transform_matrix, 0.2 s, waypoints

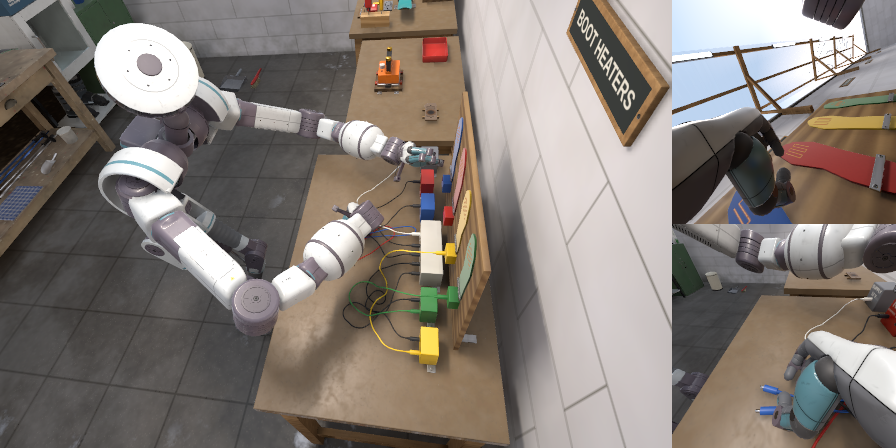R 582 -11 38, -51 -7 -86, 14 98 -16, 11, tips 24 36 134, 26 80 135, 9 54 93. L 921 51 320, 90 -40 16, 38 56 -73, 11, tips 24 -36 133, 26 -80 136, 9 -54 93. Base. Camera 802 -835 1127, -17 60 -78, 98 14 -11
right matrix: -0.849 0.137 -0.510 0.582 0.198 0.978 -0.066 -0.011 0.490 -0.157 -0.857 0.038; gripper: 0.011; thumb: 0.024 0.036 0.134; index: 0.026 0.080 0.135; middle: 0.009 0.054 0.093
left matrix: -0.209 0.380 0.901 0.921 -0.722 0.562 -0.404 0.051 -0.660 -0.735 0.157 0.320; gripper: 0.011; thumb: 0.024 -0.036 0.133; index: 0.026 -0.080 0.136; middle: 0.009 -0.054 0.093
base: 0.000 0.000 0.000

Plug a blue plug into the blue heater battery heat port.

right matrix: -0.844 0.148 -0.515 0.568 0.207 0.976 -0.060 -0.008 0.494 -0.158 -0.855 0.026; thumb: 0.024 0.036 0.133; middle: 0.009 0.055 0.092
left matrix: -0.203 0.373 0.905 0.921 -0.723 0.566 -0.395 0.051 -0.660 -0.735 0.155 0.321; gripper: 0.010; middle: 0.009 -0.054 0.092
